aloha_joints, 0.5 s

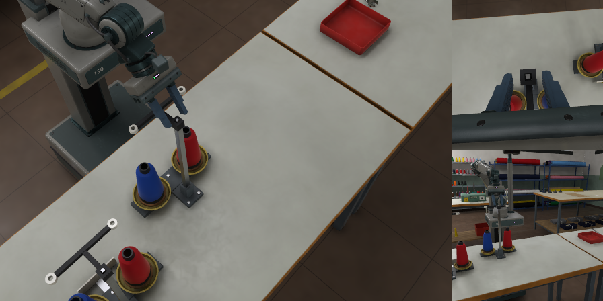R joints 75 34 81 100 -45 43 -163, 622 -146 383, 57 0 -82, 2 -100 1, 39. Torso joints 536. Base. Camera 1122 -524 1264, -35 38 -86, 73 68 0
[1.317, 0.595, 1.413, 1.746, -0.792, 0.754, -2.841, 0.36, 0.536, 0.000, 0.000, 0.000]

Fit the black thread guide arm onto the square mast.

[1.637, 0.619, 1.811, 1.803, -0.793, 0.938, -2.825, 0.53, 0.536, 0.000, 0.000, 0.000]
